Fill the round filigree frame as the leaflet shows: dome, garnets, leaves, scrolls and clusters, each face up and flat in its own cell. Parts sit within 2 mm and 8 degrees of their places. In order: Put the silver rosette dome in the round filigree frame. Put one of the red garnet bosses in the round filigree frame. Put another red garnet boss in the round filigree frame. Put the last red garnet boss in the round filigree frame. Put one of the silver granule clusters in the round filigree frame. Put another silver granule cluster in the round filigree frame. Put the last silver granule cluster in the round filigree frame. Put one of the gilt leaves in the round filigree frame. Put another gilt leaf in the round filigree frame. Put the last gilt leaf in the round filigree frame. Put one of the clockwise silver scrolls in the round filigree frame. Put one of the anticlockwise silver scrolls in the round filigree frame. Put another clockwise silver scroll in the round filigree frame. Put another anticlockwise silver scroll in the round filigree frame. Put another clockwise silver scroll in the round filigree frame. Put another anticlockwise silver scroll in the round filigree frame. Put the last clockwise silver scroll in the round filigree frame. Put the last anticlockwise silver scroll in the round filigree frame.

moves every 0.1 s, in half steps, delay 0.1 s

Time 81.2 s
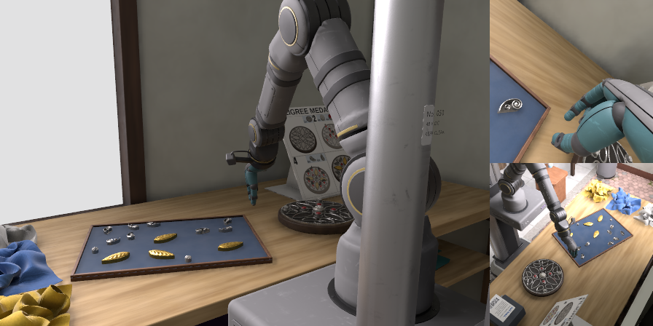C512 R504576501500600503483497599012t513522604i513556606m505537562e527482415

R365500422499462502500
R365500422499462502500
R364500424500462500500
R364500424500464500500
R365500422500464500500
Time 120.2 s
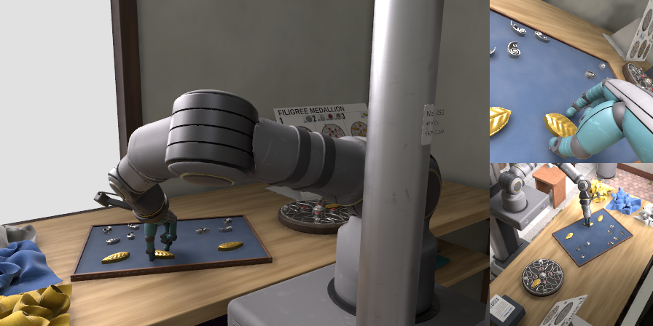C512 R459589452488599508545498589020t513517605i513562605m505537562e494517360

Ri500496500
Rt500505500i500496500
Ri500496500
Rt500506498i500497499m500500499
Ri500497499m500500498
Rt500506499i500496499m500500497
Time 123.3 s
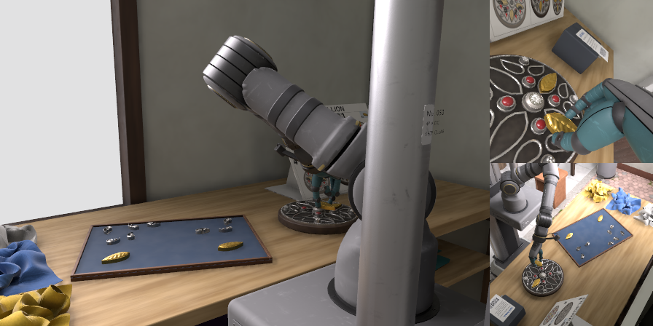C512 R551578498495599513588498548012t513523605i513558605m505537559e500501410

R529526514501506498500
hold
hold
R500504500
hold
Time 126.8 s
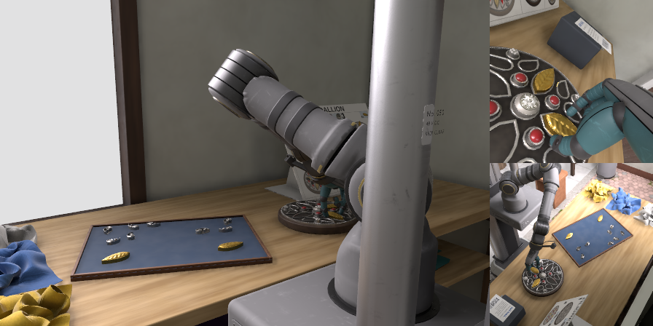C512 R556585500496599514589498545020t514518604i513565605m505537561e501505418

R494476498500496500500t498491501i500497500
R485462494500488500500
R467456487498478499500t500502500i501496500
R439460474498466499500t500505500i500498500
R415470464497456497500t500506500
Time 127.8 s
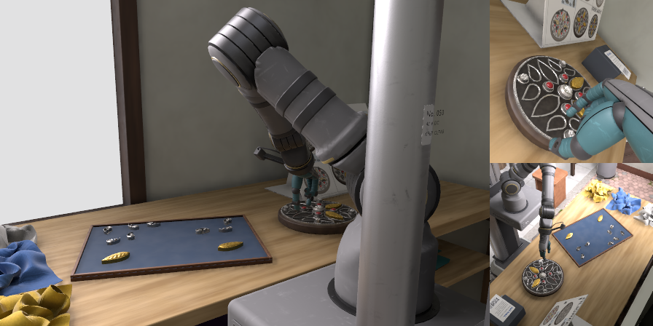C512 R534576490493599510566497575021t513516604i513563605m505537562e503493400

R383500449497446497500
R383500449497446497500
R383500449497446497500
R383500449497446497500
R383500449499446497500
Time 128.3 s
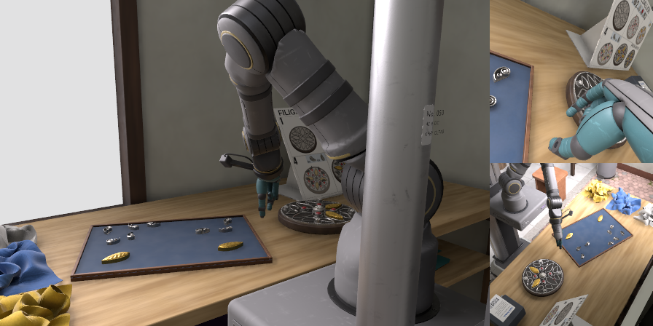C512 R512576480493600506535497594021t513516604i513563605m505537562e507488388

R385500449499446497500
R383500449499446497500
R383500449499446497500
R383498449499446497500
R383498449499446497500
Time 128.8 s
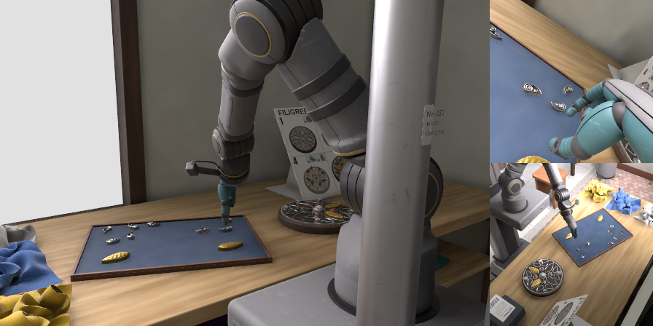C512 R490577471494600503501497600021t513516604i513563605m505537562e511485382

R383498447499446497500
R383498449499444497500
R383500449501446498500
R383498449501446498500
R383498449501446498500
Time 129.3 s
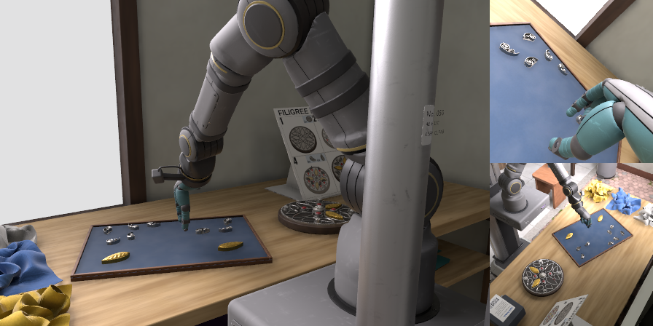C512 R467577461496600501466498594021t513516604i513563605m505537562e513483383

R383498449501446498500
R386506450501446498500
R394514453503448499500
R411528460503454499500
R435540470503460499500
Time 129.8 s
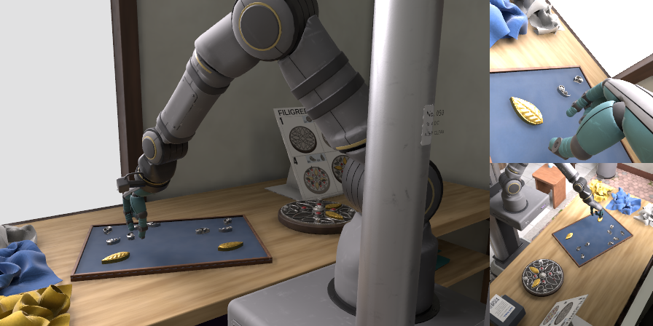C512 R446578451498600501436498577021t513516604i513563605m505537562e511484388

R460544482500470500500
R480538492
R493526497
R498514499
hold
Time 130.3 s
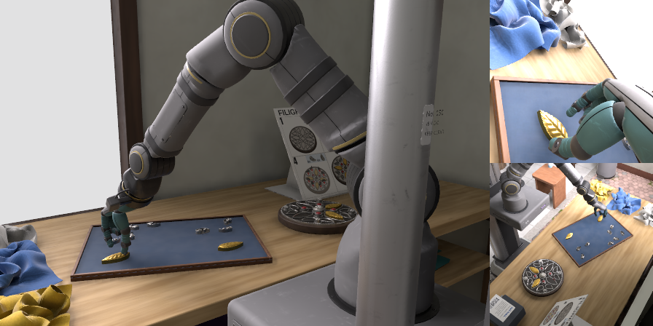C512 R439585448498600501424498565021t513516604i513563605m505537562e508487396

hold
R502500501500500500500
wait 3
R503508503
R502516505
R501522507500502500500
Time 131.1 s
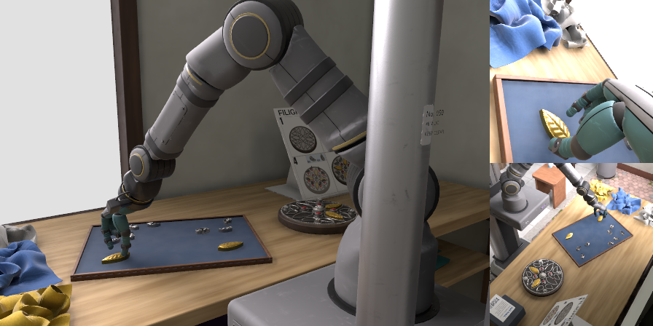C512 R439585448498600501424498565021t513516604i513563605m505537562e508487396

R501522507
hold
hold
hold
hold
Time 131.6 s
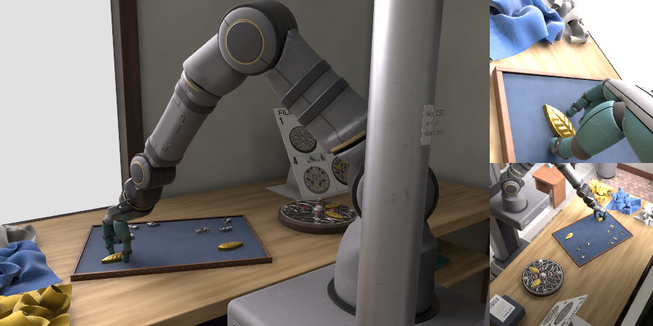C512 R439589448498600501425498566021t513516604i513563605m505537562e507489397

hold
Rt500502500i500498500
Rt500504500i500495500
hold
Rt500504500i500495500
Rt500505500i500495500
hold
Rt500505500
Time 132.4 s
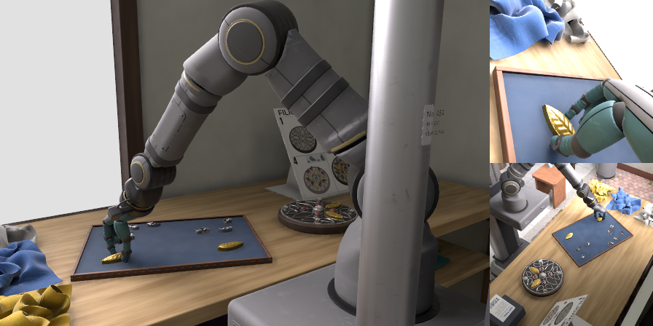C512 R439589448499600501425498566015t513519605i513557605m505537562e507489397

Rt500503499i500497499
Rt500503499m500500498
R501494503t500505499i500495499m500500497
R501482503
R505462504500502500500m500500498
R514444508m500500498
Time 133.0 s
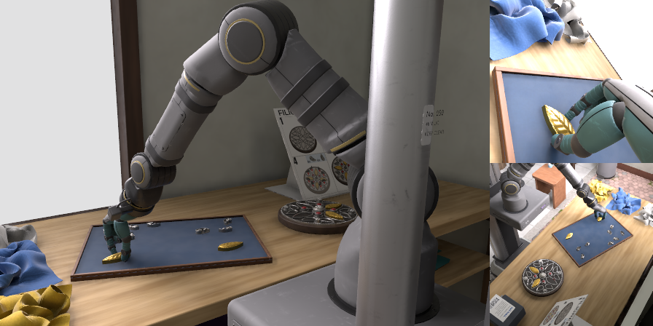C512 R439588449499600501425498566013t513521604i513556605m505537560e507489397

R540436523
R569438538500504500500
R596454556
R614472565500506500500
R624486571
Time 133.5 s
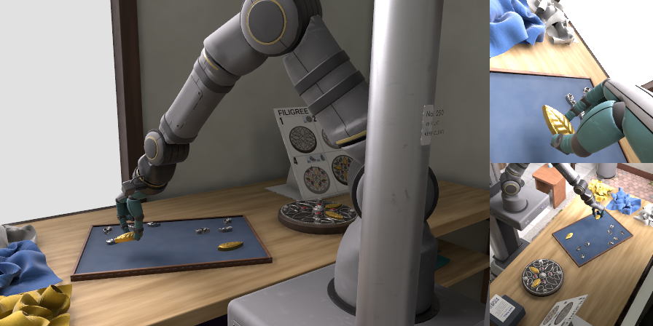C512 R447578453498600501426498567013t513521605i513556605m505537558e516482397

R631494572500504500500
R633496572500504500500
R632496574500504500500
R632498574500506500500
R632498574
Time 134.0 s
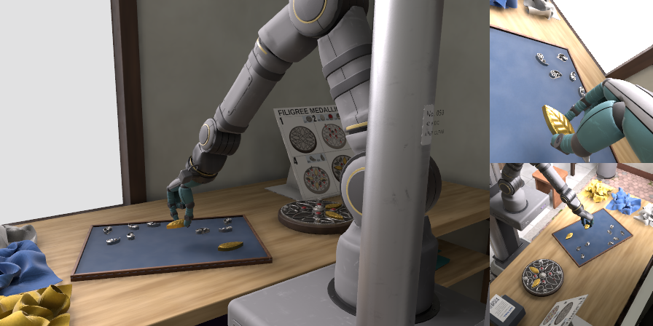C512 R471577466498600502428498569013t513521605i513556605m505537558e533477408

R632498574500506500500
R634498575500506500500
R634498575500506500500
R634498575500506500500
R632498574e576516520
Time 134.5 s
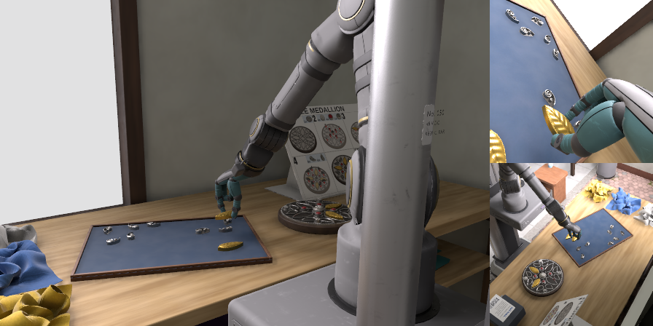C512 R495577480499600502430498571013t513521605i513556605m505537558e551478415

R632498574500506500500
R632498574500506500500
R632500574500506500500
R627504570500506500500
R618508565
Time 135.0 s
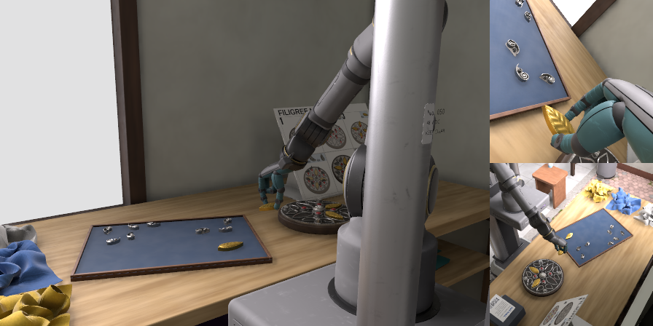C512 R520576493499600501433498574013t513521605i513556605m505537558e565482419

R599518555500504500500
R578528542
R548530526
R526526515501502498500
R509518506
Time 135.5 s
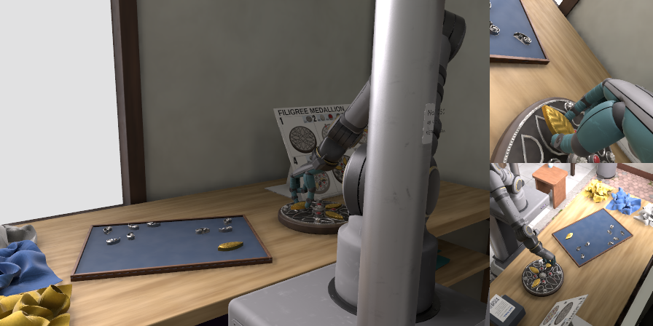C512 R538580503498600501434498575013t513521605i513556605m505537558e573488423

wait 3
R500500500
hold
R500500500
R499506502499498502500
R497512503
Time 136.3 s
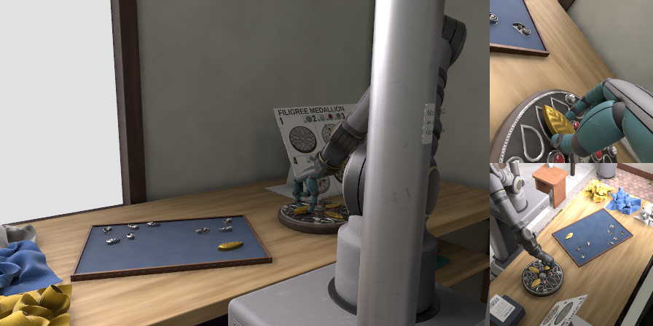C512 R539582504499600502435498576013t513521605i513556605m505537558e574489425

R497516503
R497516503
R499512502
R500508500
hold
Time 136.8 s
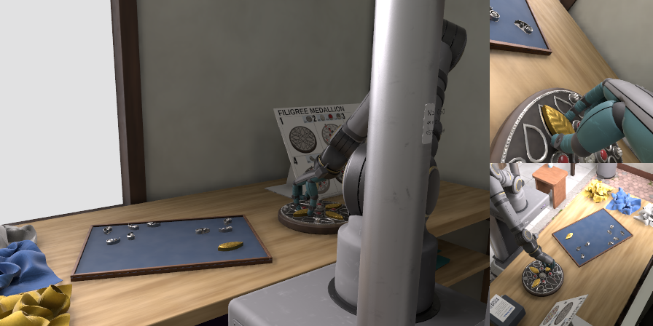C512 R539584504498600501434498575013t513521605i513556605m505537558e575491426

hold
hold
Rt500503499i501496499
Rt500501500i500499500
Rt500499500i500501500
Rt500499500i500502500
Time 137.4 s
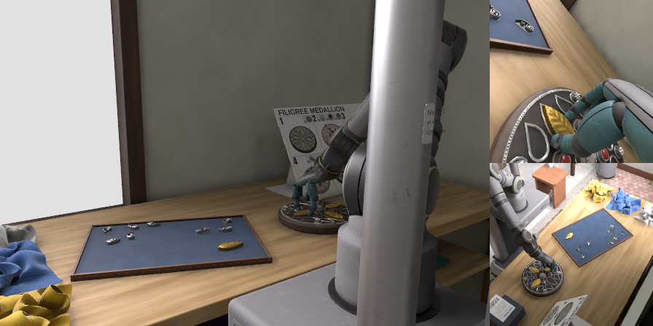C512 R539585504498600501434498575013t512520604i513556605m505537558e575491426

Rt500498500i500502500
Rt500497500i500503500
Rt501495500i500506500m500500501
Rt501497500i500507500m500500502
Ri500508500m500499503
Rt501497500
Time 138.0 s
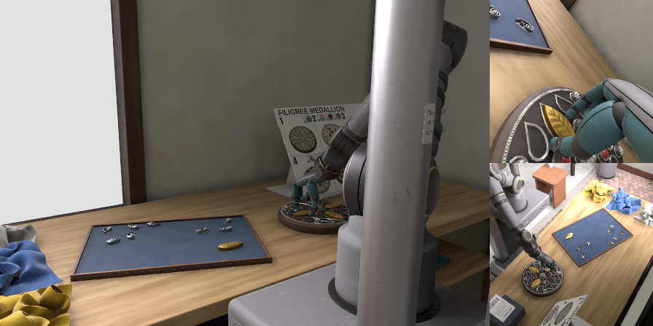C512 R539585504498600501434498575018t512517604i513559605m505536560e575491426

R497500501i499508500m500500502
R497492501m500501502
R496482500t501497500i499508500
R488466491501504498500t501497500i499506501
R477454478503510497500t501500500i500498500
R450454454506518491500t500501500
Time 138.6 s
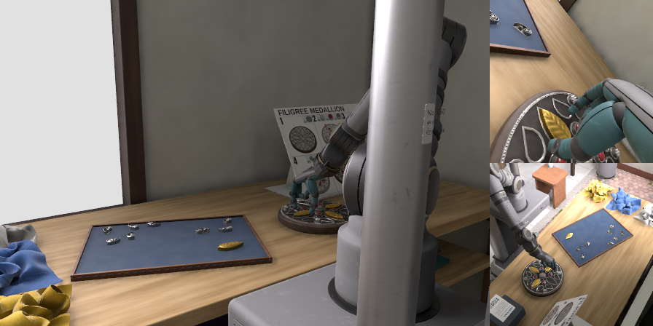C512 R538582504499600502435498576026t513514604i512567605m505537562e575490425

R426466432506522490500t500502500i501496500
R414480420507524488500
R414492418507524488500
R422496426506522490500i500499500
R438498441506518491500
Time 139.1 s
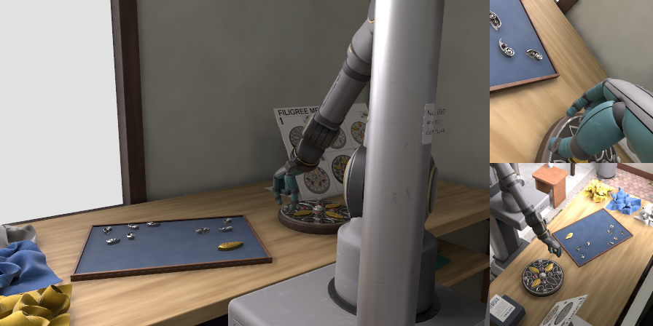C512 R525577491506600505446499584022t513516604i513563605m505537562e560478415

R453496455504512495500
R466498467503510497500
R470498473503508497500
R472500474501508496500
R470498473501508496500
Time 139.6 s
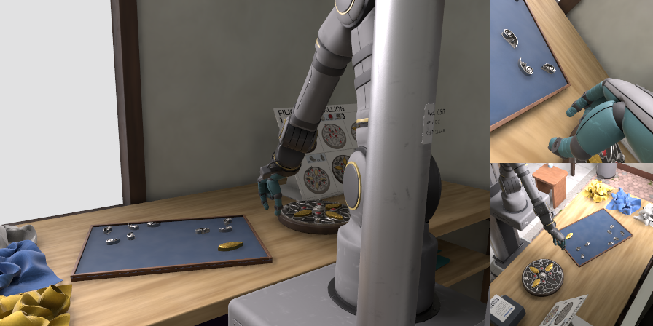C512 R517577483510599508453498588021t513516604i513563605m505537562e546475407

R470500473501508496500
R469500475501508496500
R468502472502508494500
R465500469502508494500
R460498465503510493500
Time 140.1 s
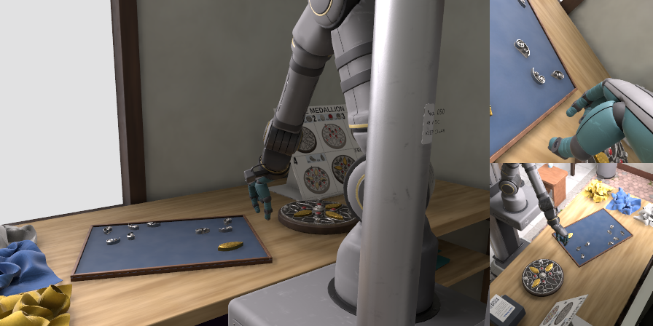C512 R511577478513599507458499591021t513516604i513563605m505537562e536474401

R458496464505510493500
R457494463505510493500
R448498458505512493500
R434506444506518491500
R426520436506520490500
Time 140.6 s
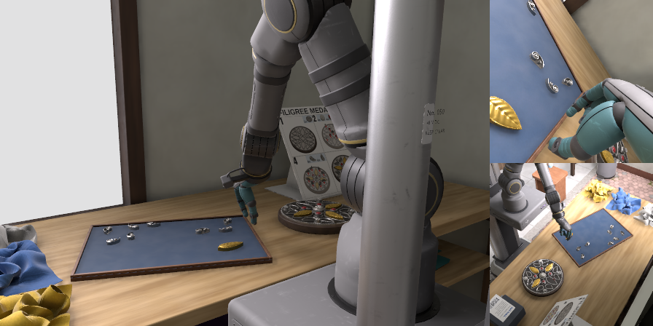C512 R503577470518598508464499593021t513516604i513563605m505537562e520478387

R434534444506520490500
R454544460503516493500
R476542480502512494500
R490532492
hold
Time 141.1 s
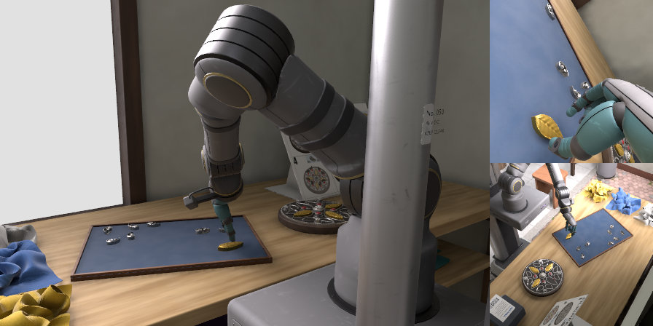C512 R493583462524597509475498597021t513516604i513563605m505537562e502497367

R500508500
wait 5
R501500503
hold
hold
R503508503
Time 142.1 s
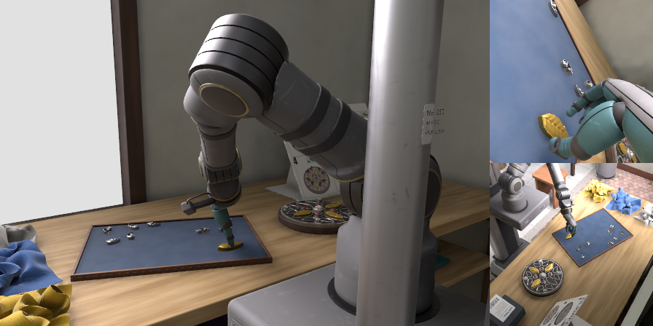C512 R493585461525597509476497597021t513516604i513563605m505537562e501499366

R503516503
R503522503498502499500
R501524503
hold
hold
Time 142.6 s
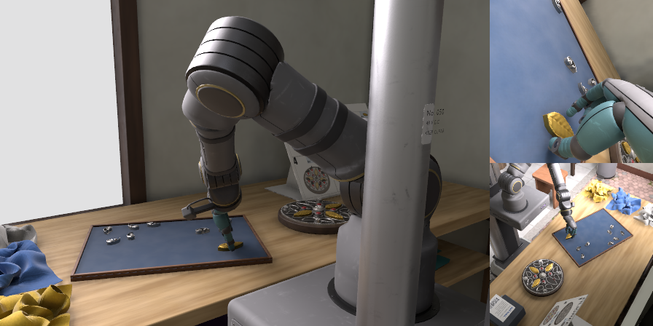C512 R493588462525596508476498597021t513516604i513563605m505537562e500500368

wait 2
Rt500502500i500498500
Rt500504500i500496500
Ri500496500
Rt500504500i500496500
Rt500504500i500496500
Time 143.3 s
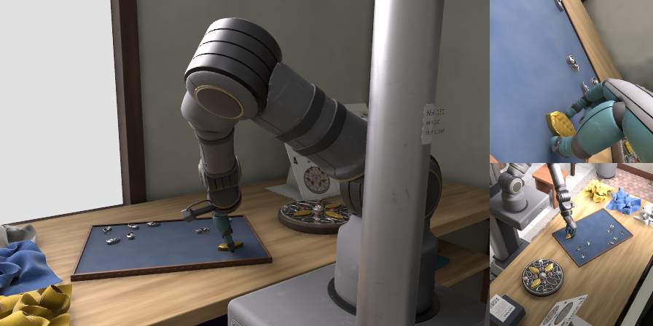C512 R493589462525597508476498597018t513518604i513560605m505537562e499500369

Rt500504500i500496500
Rt500504500
Rt500502500
Rt501503499i500497499m500500498
R501494503t501504499i500495499m500500497
R501484503
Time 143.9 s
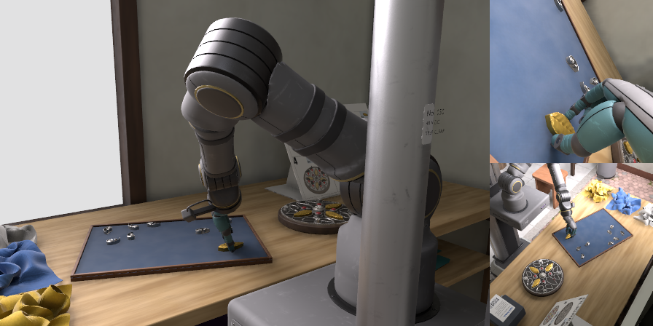C512 R493589462525597508476498597014t512520605i513557605m505537562e499500369

R503468503499492502500i500496499m500500497
R504456506499482502500
R515448517500470500500t500504499
R525446529500460500500
R540456544500454500500
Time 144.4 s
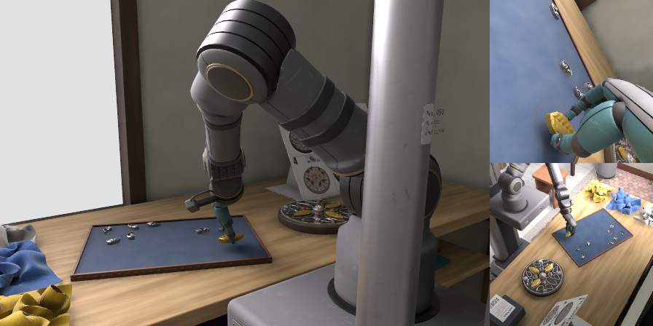C512 R494583462524597509470498595013t513521604i513556605m505537558e504494370

R549466554500452500500
R546480553500458500500
R534484544502466501500
R525490534501474503500
R520490530501480503500
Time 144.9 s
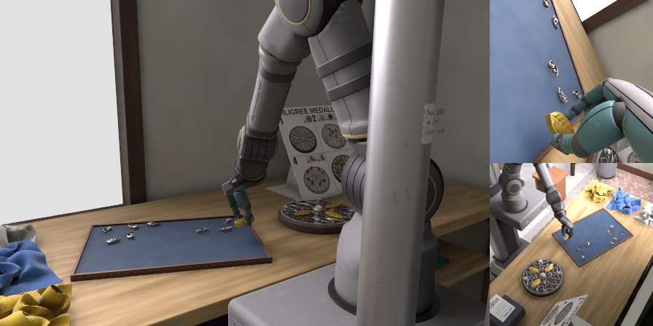C512 R501578471521597515445499583013t513521604i513556605m505537558e527476392

R519494527499482502500
R519494527502482501500
R520496525500482500500
R522496526502482501500
R520498525500484500500t499504500
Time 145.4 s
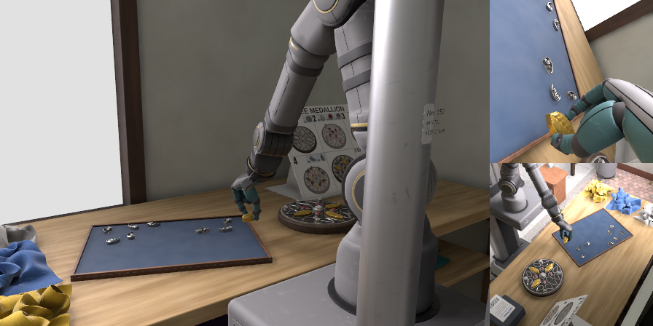C512 R505577476519597518434499575013t513521604i513556605m505537558e538474401

R520496525500484500500
R519500523500482500500
R520498525499482502500
R525500529499478502500
R532498539499472502500
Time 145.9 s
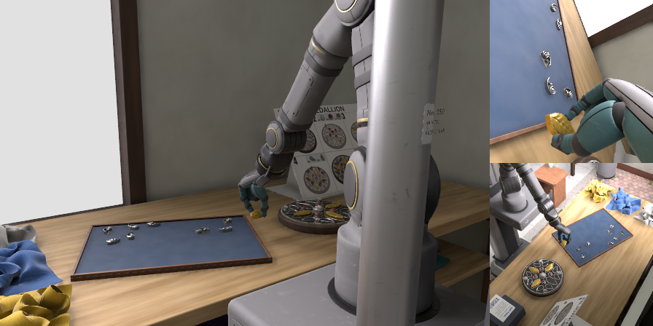C512 R509577480517596520426499567013t512521605i513556605m505537558e547475407

R539498548499466502500
R545494559501460503500
R552492568501454503500e675596559
R559492573503450503500
R565494575503448503500
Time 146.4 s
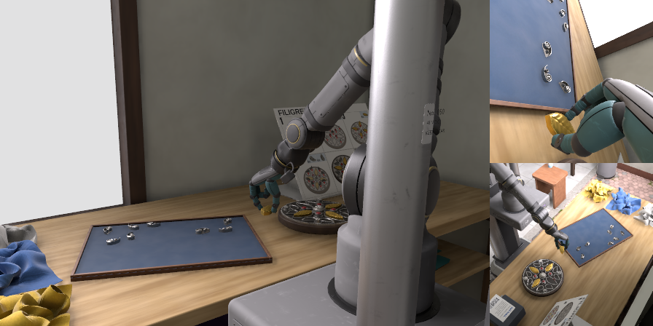C512 R515577488512597522413500549013t512521605i513556605m505537558e570483418

R566496576502448501500
R566498576502446501500
R565500575500446500500
R563502573500446500500
R562504572500446500500
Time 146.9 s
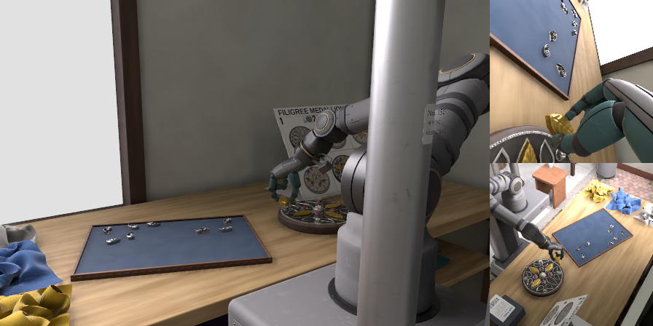C512 R527576503503597526401499516013t512521605i513556605m505537558e594509427

R560504571500446500500
R559508569500446500500
R554510565500450500500
R546518553500456500500
R534524539500464500500
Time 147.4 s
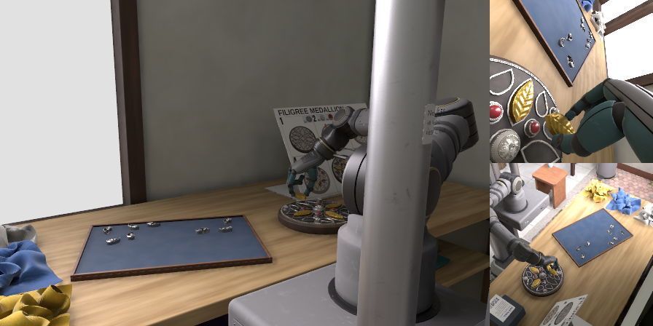C512 R538577516493597525402498481013t512521605i513556605m505537558e589525438

R521528523500476500500
R510526513
R504518506501494498500
hold
hold
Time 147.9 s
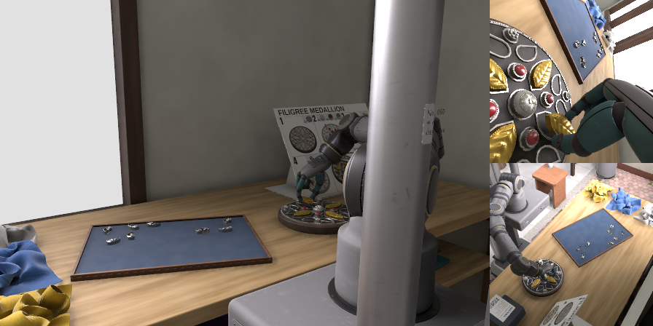C512 R543581521489597524406498465013t512521605i513556605m505537558e580531445

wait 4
R498498499
hold
hold
R498500499
hold
hold
hold
R499504497500502500500
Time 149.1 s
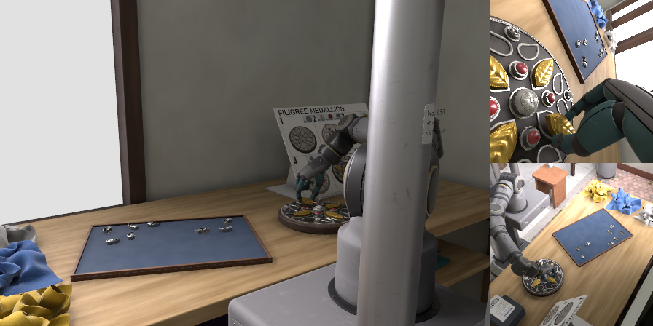C512 R542582522489597524406498465013t512521605i513556605m505537558e580531445

R498510495500504500500
R498516495
R498516495
R499514497
hold
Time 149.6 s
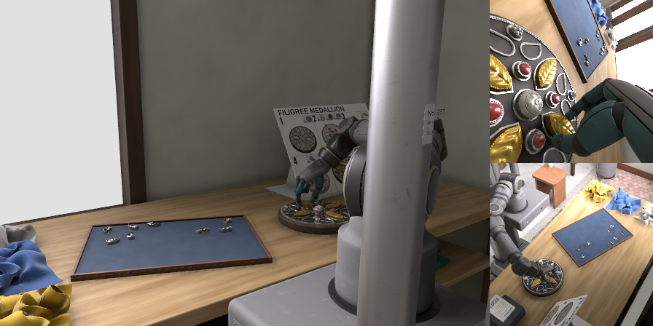C512 R542584521490597524406498466013t512521605i513556605m505537558e582532444

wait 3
Rt500502500i500498500
Rt501500500i501500500
Rt500499500i500501500
Rt500498500i500502500
Rt500498500i499502500
Rt500497500i500503500
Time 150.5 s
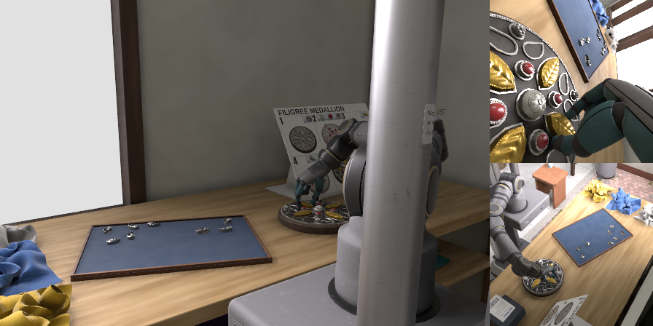C512 R542585521490597524406498466016t511519605i513558605m505537558e582532444

Rt500496500i500504500
Ri500504500
Rt501496500i500504500
Ri500504500
Ri499505500
hold
R497496501t500498500
R497488501
R493474497498504499500i500505501
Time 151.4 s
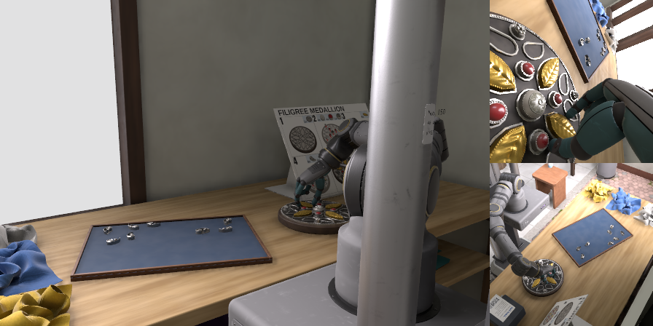C512 R542585521490597524406499466021t512515605i513560604m505537558e582532444

R486460492496512499500t500501500i500501501m500500502
R469454481494524498500i500499501m500500503
R445458465490536498500t500502500i500498500m500500504e536454469
R421470449488544497500e539448462
R404482438487548499500
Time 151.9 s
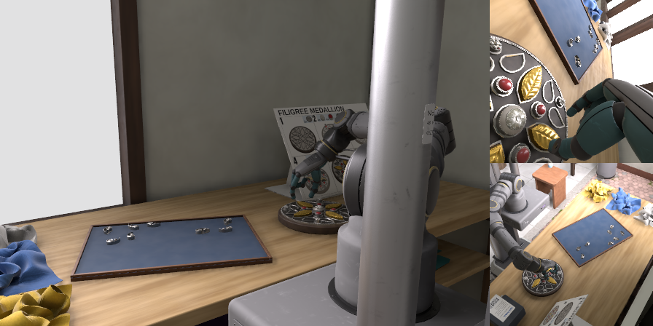C512 R539578519493597523403499476023t512515605i512564606m505537560e585527442

R396490432487552501500t500501500
R393496429486552503500
R393500429484554502500
R393500429483554504500
R395502430485554505500
